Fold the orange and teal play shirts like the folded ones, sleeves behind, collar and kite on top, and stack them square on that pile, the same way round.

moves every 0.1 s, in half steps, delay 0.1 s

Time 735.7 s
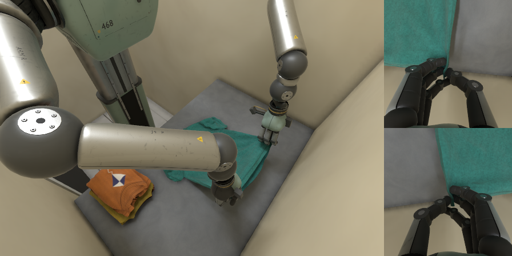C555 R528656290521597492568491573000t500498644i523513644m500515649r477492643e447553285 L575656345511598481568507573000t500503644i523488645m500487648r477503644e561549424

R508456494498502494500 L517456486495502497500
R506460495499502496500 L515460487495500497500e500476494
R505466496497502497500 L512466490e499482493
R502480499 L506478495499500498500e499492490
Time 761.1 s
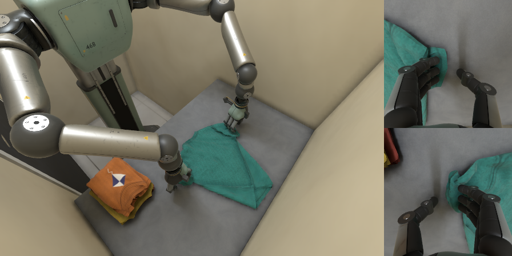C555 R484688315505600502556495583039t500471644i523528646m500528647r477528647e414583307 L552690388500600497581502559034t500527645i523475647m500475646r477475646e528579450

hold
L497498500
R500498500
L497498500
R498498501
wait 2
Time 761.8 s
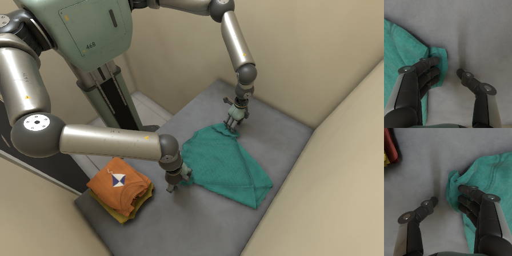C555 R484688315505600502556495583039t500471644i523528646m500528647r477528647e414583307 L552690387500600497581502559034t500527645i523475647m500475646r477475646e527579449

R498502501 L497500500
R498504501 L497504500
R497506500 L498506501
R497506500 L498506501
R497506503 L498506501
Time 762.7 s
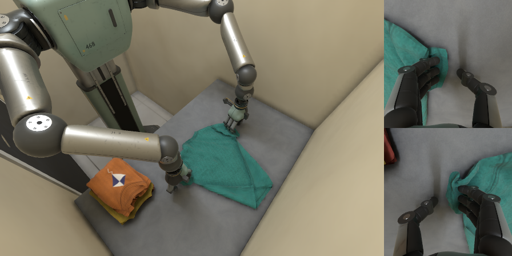C555 R484690314506600502556495583039t500471644i523528646m500528646r477528647e414584308 L552691387500600497581502559034t500527645i523475646m500475646r477475646e527580448

Rt500499501i500500501
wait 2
Rt500502500i500497500m500497500r500497500 L500506503499500498500t500497500i500503500m500502500r500503500
Rt500505500i500495500m500495500r500495500 L500506503497500500500t500495500i500504500m500504500r500504500
L500504503497498500500r500504500
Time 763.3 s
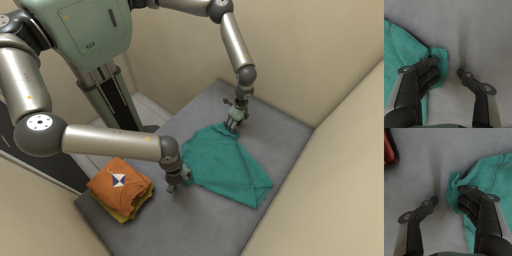C555 R484690315505600502556495583039t500471645i523528647m500527646r477528647e415584308 L552691387500600496581503559033t500527645i523475646m500476646r477475646e527580448

Ri500495500m500495500r500495500 L498504504497498500500t500495500i500504500m500504500r500504500
Rt500505500i500495500m500495500r500495500 L497506503497500500500t500495500i500504500m500504500r500504500
Rt500505500i500495500m500495500r500495500 Lt500495500i500504500m500504500r500504500
R496504498t500505500i500495500m500495500r500495500 Lt500495500i500504500m500504500r500504500
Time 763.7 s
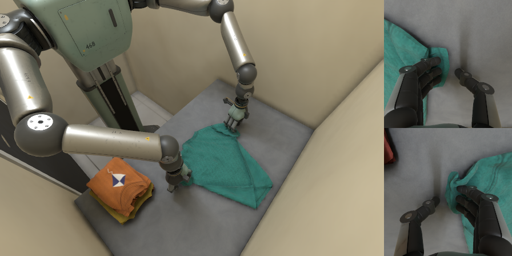C555 R484690315505600503556495583030t500475645i523525647m500523647r477522647e415584308 L552691387499600494580504559025t500522645i523477646m500480646r477480646e528580450

Rt500505500i500495500m500495500r500495500 L498504501t500495500i500504500m500504500r500504500
Rt500505500i500494500m500495500r500495500 Lt500495500i500505500m500504500r500504500
Rt500505500i500499500m500495500r500495500 Lt500495500m500504500r500504500
Rt500505500m500495500r500495500 L498504504500500500500t500495500i500504500m500504500r500504500
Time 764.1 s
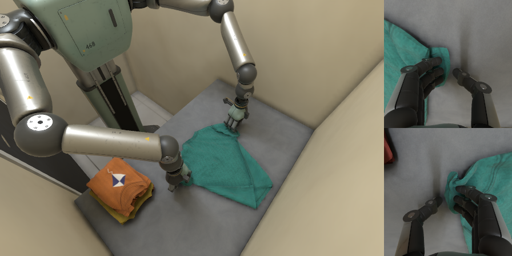C555 R484690315506600503555494583020t500480645i523524647m500518647r477517647e415584308 L552691387499600494580504559016t500518645i523480646m500485646r477485646e528580450

Rt500505500m500494500r500494500 Lt500495500i500504500m500504500r500504500
Rt500505500m500494500r500494500 Lt500495500i500504500m500504500r500504500
Rt500505500m500494500r500494500 Lt500495500i500504500m500504500r500504500
Rt500505500m500494499r500493499 Lt500495500i500504500m500504500r500505500
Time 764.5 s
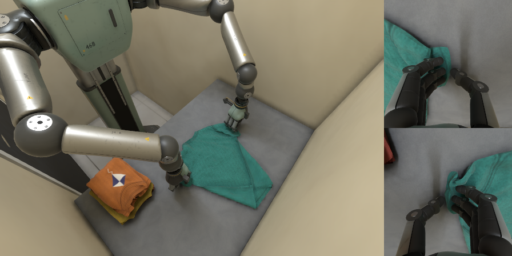C555 R484690315506600503555494583010t500486645i523524647m500514647r477512647e414584308 L552691387499600494581505559007t500513645i523483646m500488646r477489646e528580450

Rt500505500m500493499r500493499 Lt500495500i500504500m500505500r500505500
Rt500505500m500493499r500493499 L501506504t500495500i500501500m500505500r500505500
R494506499t500505500r500494500 Lt500495500i500499500m500505500r500505500
Rt500505500m500499500r500494500 Lt500494499m500501499r500505500
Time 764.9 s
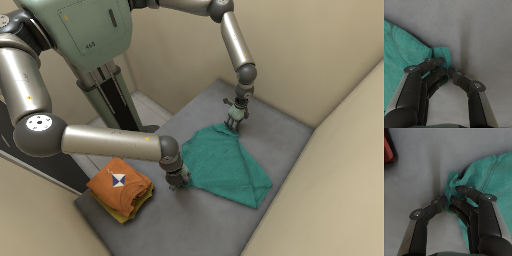C555 R484690315506600503555494583001t500491645i523524647m500510647r477507647e414584308 L551691387498600494581505559000t500508645i523484646m500491647r477494647e528580450

R496508498t500506500m500499499r500494499 Lt500497499i500501500m500503499r500501500
Rt500502499i500499500m500498499r500497499 Lt500492496i500505499m500507497r500503498
Rt500508496i500495499m500493498r500494497 Lt500487493i500508498m500510496r500505497
Rt500513493i500492498m500490497r500491496 Lt500484492i500509498m500512496r500506497
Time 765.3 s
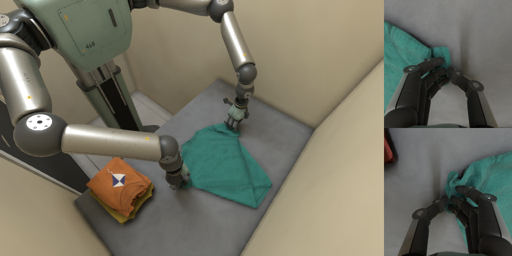C555 R484690315506600503555495583000t500493646i523523647m500511647r477504648e414584308 L552691387499600494581505559000t500507646i523484646m500490647r477498646e528580450

Rt500516491i500491498m500488496r500489495
hold
hold
R494502499 L498498501
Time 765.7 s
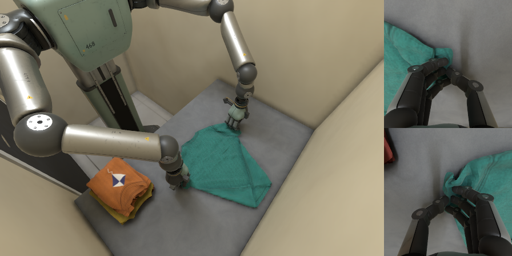C555 R484690315506600503555495583000t500494645i523516645m500511647r477499645e414584308 L552691387499600494581505559000t500505645i523492645m500489647r477503644e528580451

R494498499 L498490501m500514495
R494492499499500498500 L503484500500500497500
R494486499 L506478501i500501499m500513495r500502499
R494484499496500498500t500514493 L507480502
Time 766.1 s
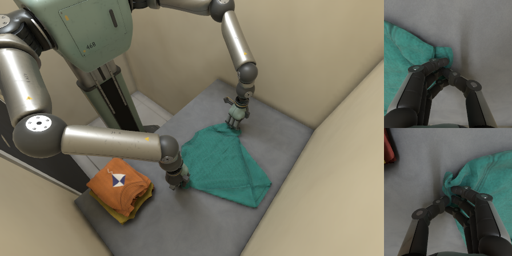C555 R484689315506600502555495583000t500495644i523515645m500512648r477497645e414583307 L553690387499600494581504559000t500499642i523493644m500489648r477503644e528579451

R496484501 L511484504499504498500
R494486499499502498500 L515490503497506497500
R494488499 L515494503
R494494499499500498500 L510496502m500515494
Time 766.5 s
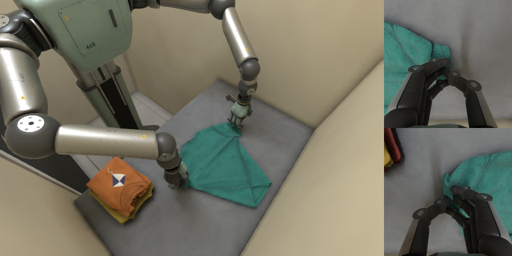C555 R484686314507600501556495583000t500497643i523514645m500513649r477495643e412582306 L555687387501600493582503557000t500499642i523494643m500488649r477504643e528577452

hold
hold
Lt500493495r500499500
hold
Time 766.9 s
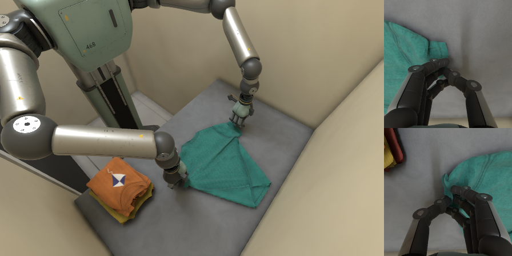C555 R483685314508600500556496583000t500497643i523514645m500513649r477495643e411581305 L557686388501600493582503557000t500499642i523494643m500488649r477504643e528577452

Lt500495497i500499501m500514495r500498501
Lt500502500i500495502m500509496r500495502
Lt500504502i500494503m500507498r500494503
Lt500504501i500495502
R496498501 Lm500506498
hold
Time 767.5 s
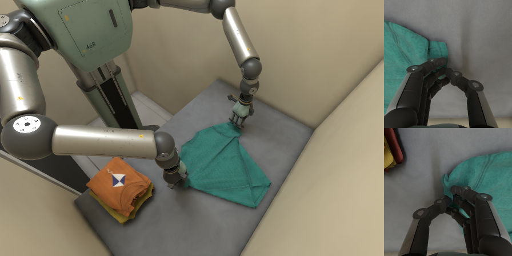C555 R483686314508600500556496583000t500497643i523514645m500513649r477495643e411581305 L557686387501600493582503557000t500503643i523488646m500490649r477498646e528577452

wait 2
R498498501
R502492506 L498496501t500503500i500498500m500501498r500496500
R506484511499502498500 L498492501t500515502i500491501m500491500r500486502
R509478514497502497500 L497490500t500526502i500484501m500483499r500478501
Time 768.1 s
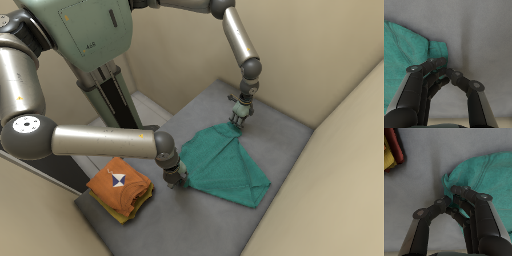C555 R483685315508600500556496583000t500497643i523514645m500513649r477495643e411581305 L557686388501600493582503557000t500505643i523487646m500491648r477497646e528577452

R510476512497502497500 L496490501500498500500t500526501i500484500m500481499r500476500
R513476516497502497500r500499500 L496490501m500484499
R514478517497502497500 L497490500501498502500r500490500
R514478520497502497500 L497492500t500504500m500496500
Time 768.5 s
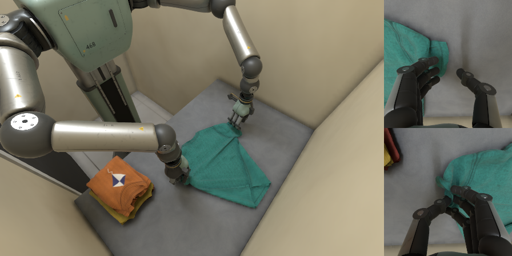C555 R486680317510599498557496582000t500497643i523514645m500513649r477494643e412579305 L557685387501600493582503558038t500529645i523472647m500473647r477474647e528576453

R515478521497502497500m500484494 L497492500500498500500r500498500
R516478523497502497500 L497490500
R518480522495504497500 L497490500
R519480523495504497500 L496492501
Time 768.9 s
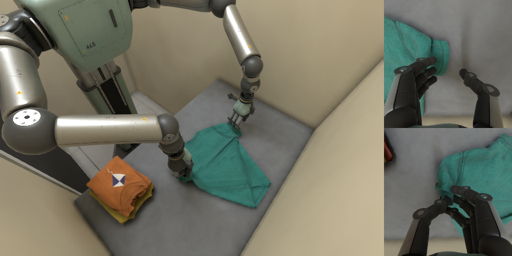C555 R490676322512599496558496581000t500497643i523514645m500514649r477493643e414578307 L557683387501600493581504559046t500533645i523470646m500469647r477470647e528575452

R519480526495502497500 L496492501
R521480526 L494492499
R523482528496502498500 L494492499
R523484528495502497500e532492523 L493492501
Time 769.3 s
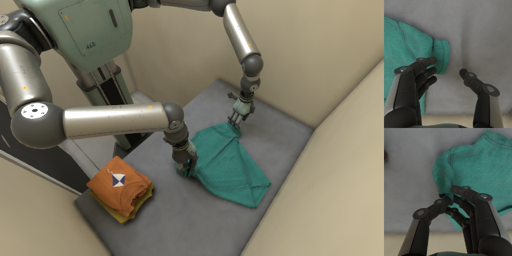C555 R494672327514599492560498580000t500497643i523514645m500514649r477493643e419576310 L556682387501600493581504559046t500533645i523470646m500469647r477470647e529575453

R523488528495502497500e529492523
R523492528495502497500e526496523 L494494499
R520496528495502497500 L494494499
R520498525495502497500 L494494499501500502500
